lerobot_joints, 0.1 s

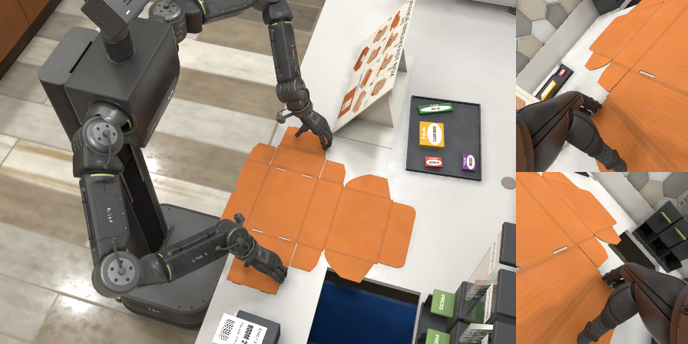R joints 51 60 -82 111 34 -55 60, 474 -234 909, -10 -2 -99, 99 11 -10, 81, tips 13 -10 103, 18 89 104, 3 91 105, -11 90 102, -24 88 86. L joints 86 53 -124 109 35 -43 79, 486 221 908, -10 2 -99, -98 16 10, 81, tips 13 10 103, 18 -89 104, 3 -91 105, -11 -90 102, -24 -88 86. Torso joints 838. Base. Camera 698 -845 2323, -20 53 -83, 95 30 -3
{"right_j1.pos": 51.2, "right_j2.pos": 60.2, "right_j3.pos": -81.6, "right_j4.pos": 111.5, "right_j5.pos": 34.3, "right_j6.pos": -54.9, "right_j7.pos": 59.8, "right_grip.pos": 100, "right_thumb_x.pos": 12.6, "right_thumb_y.pos": -10.3, "right_thumb_z.pos": 103.3, "right_index_x.pos": 17.7, "right_index_y.pos": 89.2, "right_index_z.pos": 104.2, "right_middle_x.pos": 2.9, "right_middle_y.pos": 90.6, "right_middle_z.pos": 105.3, "right_ring_x.pos": -10.5, "right_ring_y.pos": 89.9, "right_ring_z.pos": 102.2, "right_little_x.pos": -23.7, "right_little_y.pos": 87.9, "right_little_z.pos": 85.7, "left_j1.pos": 85.7, "left_j2.pos": 52.9, "left_j3.pos": -124.3, "left_j4.pos": 108.9, "left_j5.pos": 34.8, "left_j6.pos": -42.5, "left_j7.pos": 78.6, "left_grip.pos": 100, "left_thumb_x.pos": 12.7, "left_thumb_y.pos": 10.3, "left_thumb_z.pos": 103.3, "left_index_x.pos": 17.7, "left_index_y.pos": -89.4, "left_index_z.pos": 104.1, "left_middle_x.pos": 3.3, "left_middle_y.pos": -90.8, "left_middle_z.pos": 104.7, "left_ring_x.pos": -10.5, "left_ring_y.pos": -90.1, "left_ring_z.pos": 102.1, "left_little_x.pos": -23.7, "left_little_y.pos": -87.9, "left_little_z.pos": 85.7, "t1.pos": 838.1, "forward.pos": 0.0, "left.pos": 0.0, "turn_left.pos": 0.0}

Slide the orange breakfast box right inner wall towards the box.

{"right_j1.pos": 48.8, "right_j2.pos": 62.2, "right_j3.pos": -82.0, "right_j4.pos": 117.3, "right_j5.pos": 30.7, "right_j6.pos": -57.3, "right_j7.pos": 64.7, "right_grip.pos": 100, "right_thumb_x.pos": 12.5, "right_thumb_y.pos": -10.3, "right_thumb_z.pos": 103.3, "right_index_x.pos": 17.8, "right_index_y.pos": 89.0, "right_index_z.pos": 104.3, "right_middle_x.pos": 3.1, "right_middle_y.pos": 88.3, "right_middle_z.pos": 105.8, "right_ring_x.pos": -10.6, "right_ring_y.pos": 89.9, "right_ring_z.pos": 102.2, "right_little_x.pos": -23.7, "right_little_y.pos": 87.8, "right_little_z.pos": 85.8, "left_j1.pos": 83.3, "left_j2.pos": 56.9, "left_j3.pos": -122.9, "left_j4.pos": 113.0, "left_j5.pos": 31.4, "left_j6.pos": -43.8, "left_j7.pos": 78.0, "left_grip.pos": 100, "left_thumb_x.pos": 12.7, "left_thumb_y.pos": 10.3, "left_thumb_z.pos": 103.3, "left_index_x.pos": 17.7, "left_index_y.pos": -89.0, "left_index_z.pos": 104.3, "left_middle_x.pos": 3.4, "left_middle_y.pos": -88.6, "left_middle_z.pos": 105.3, "left_ring_x.pos": -10.5, "left_ring_y.pos": -90.1, "left_ring_z.pos": 102.1, "left_little_x.pos": -23.7, "left_little_y.pos": -87.9, "left_little_z.pos": 85.7, "t1.pos": 839.1, "forward.pos": -0.1, "left.pos": -0.2, "turn_left.pos": 0.0}
